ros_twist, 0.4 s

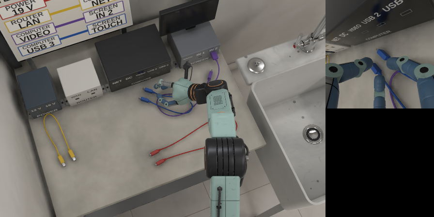R 619 -160 58, 63 49 -60, -48 -37 -80, 25, tips 0 -20 146, 17 10 146, -18 10 147. Base. Camera 83 145 1454, 31 -18 -93, -48 -88 1

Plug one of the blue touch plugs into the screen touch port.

twist: {linear: {x: 0.058, y: 0.050, z: -0.055}, angular: {x: 0.00, y: 0.00, z: 0.15}}
gripper: {position: 0.025}
thumb: {thumb_x: 0.000, thumb_y: 0.000, thumb_z: 0.000}
index: {index_x: 0.000, index_y: 0.000, index_z: 0.000}
middle: {middle_x: 0.000, middle_y: 0.000, middle_z: 0.000}
cmd_vel: {linear: {x: 0.000, y: 0.000}, angular: {z: 0.000}}
